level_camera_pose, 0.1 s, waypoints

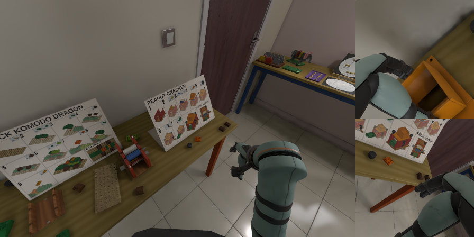R 202 446 235, 0 100 -3, 4 3 100, 81, tips 13 -10 103, 18 89 104, 3 90 105. L -799 595 111, 0 100 -1, 74 0 -67, 69, tips 13 1 105, 18 -80 106, 4 -80 106. Base. Head 2 40. Camera 1418, 0 70 71, 100 0 0
R551611309500600497504503600081t500500500i500500500m500500500 L300649278500600499574500433069t500500500i500500500m500500500 B500500500 E500500

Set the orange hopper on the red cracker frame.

R551612309500600497504503600081 L300645278500600500574500432054t500483501i500512501m500508500
